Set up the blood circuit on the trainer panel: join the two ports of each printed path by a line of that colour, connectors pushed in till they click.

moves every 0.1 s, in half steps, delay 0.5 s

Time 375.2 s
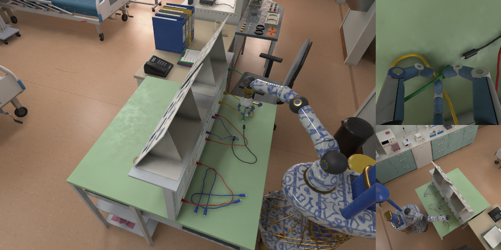C549 R597794525505598479408496460023t500481632i517510633m483510632e649724479

Rm499500500
hold
hold
Rm499501500
R499500502496498500500t500499500m498501500
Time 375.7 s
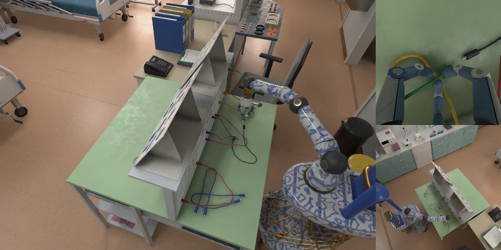C549 R597795526505598479408496460022t500481632i517510633m484509633e649725480

R497498505488498500500
R492500509485498502500m498501500
R494500506486498503500e413580474
R499502497m499501500e437554476
R499500495498500499500e482514491
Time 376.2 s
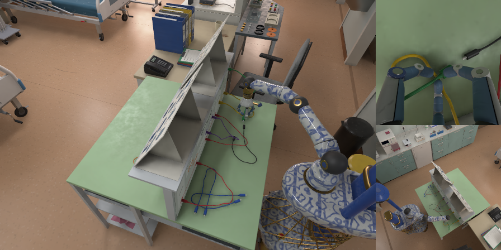C549 R597794526505598479408496460022t500481632i517510633m484509633e649725480

R502500497498500499500e511492504
Re513492505
hold
R498500499500500500500
Rm501500501
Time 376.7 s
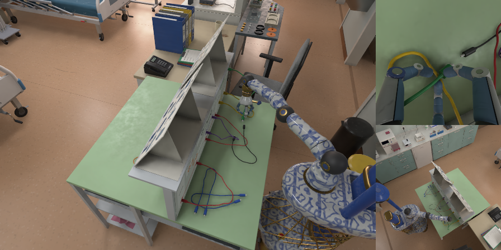C549 R596794526504595469409490460024t500480632i517510633m482510632e634739475

R500500500
hold
hold
R498502503501506503500m501499500
R496502502501512505500t500502499i497498498m504497498
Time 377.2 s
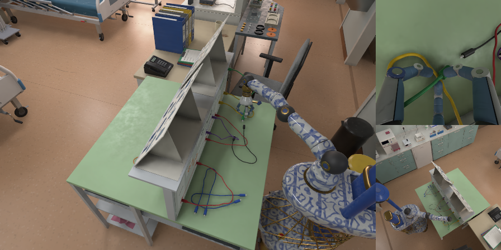C549 R596794526504595468409490460024t500480632i517510633m482510632e635738476

R497500501502512508500t500502500i498499500m502498500
R499498502503510507500t500505500i500500501m504497500
R498498503501506503500i501501501m504498501
R499500502499502502500t500504501m505498500
Rt500504501m505498500
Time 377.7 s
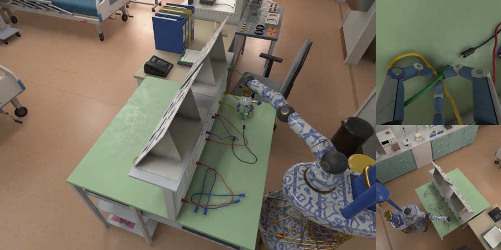C549 R596795526502595468408489461023t500480632i517510633m483510633e636738476

Rt500504500m505497499
Rt500505500m505497500
R500500500t500505499m505497499
R500496500t500505500m501499499
R498490499t500502498m502498498
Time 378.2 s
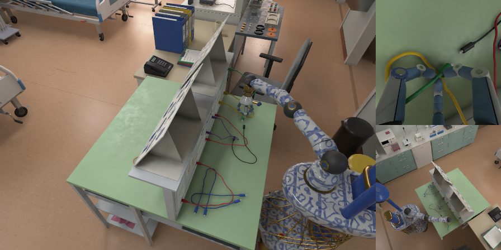C549 R595795527496595469406486468016t500485632i517510633m488507633e645733480

R500484500t500503497i496497498m505496496
R500478500
R500474500
R500474500
R500484500t500503498
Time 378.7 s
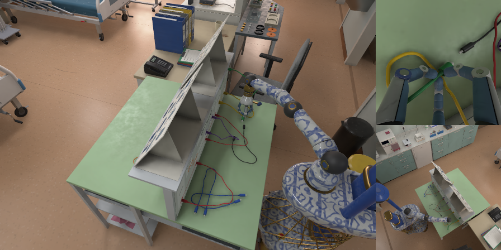C549 R595794527496595469406486468012t500489634i517510633m491506634e645733480

Rm505496497
hold
hold
Ri499500499e496494495
Rt500504497m506496496
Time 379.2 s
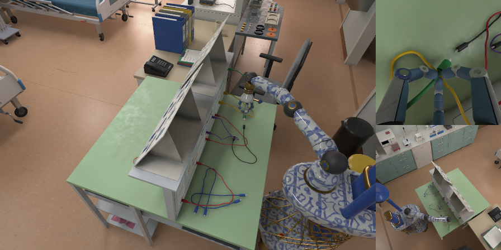C549 R595789527496595469406486468008t500490633i514508631m491506633e643731479

hold
Re494490494
Ri499499500
hold
hold
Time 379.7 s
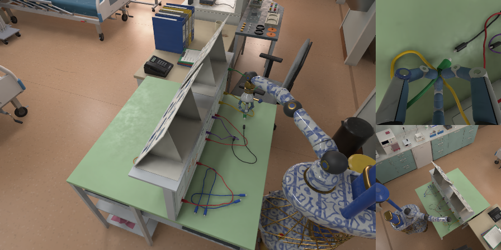C549 R595788527496595469406486468008t500490633i513507631m491505634e643731479

Rt500505497
Rm507496495
Ri499500500
Rm507495495
hold
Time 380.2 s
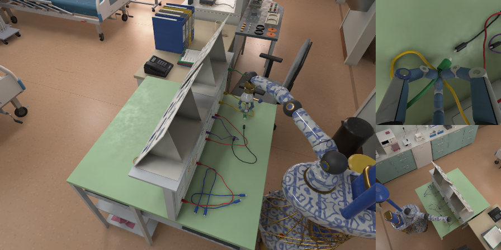C549 R595788527496595469406486468007t500490633i512507630m491505634e642729478

Rt500505497
hold
Rm508495495
R500498500t500506496i498499499m509494494
R511486497t500510493i493496495m513491489
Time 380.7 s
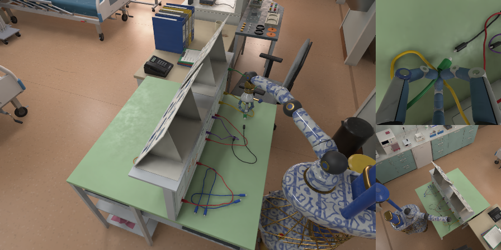C549 R595788527496595469406486468006t500490633i511507630m492506634e642729478

R524474491t500513491i489494492m518489485
R536462487t500513490m518488484e563444508
R537456485t500514490i492495494m519487483
R533460487m520486483
R528468489
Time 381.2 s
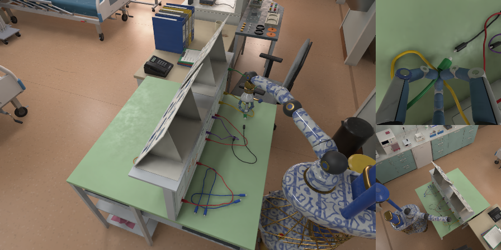C549 R595788527496595469406486468005t500490633i510506630m492506634e642729478

R517482494t500514489
Ri492495493m520486482
hold
hold
hold
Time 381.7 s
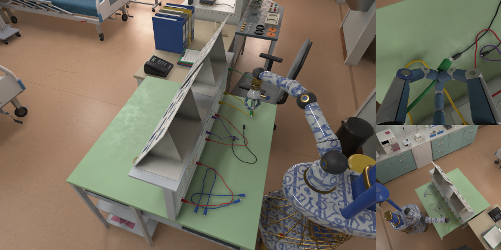C549 R604778523496595470406486468001t500492633i506504627m492507634e656716479

hold
B497505499
B492513499
B488519500
B490517500
hold
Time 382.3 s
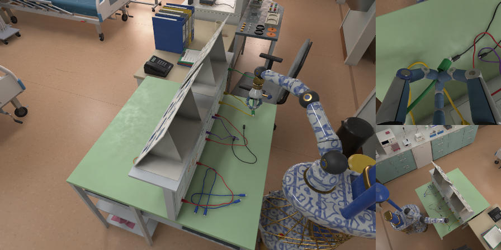C549 R606776523496595469406486468001t500492633i506504627m492507634e658713478

hold
hold
hold
hold
hold
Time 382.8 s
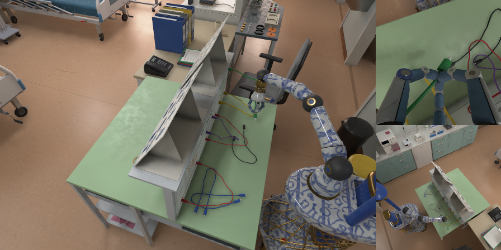C549 R608776515496595470406486468001t500492633i506504627m492507634e660713471

hold
hold
Re509510505
Re516522512
R500500500e516528512
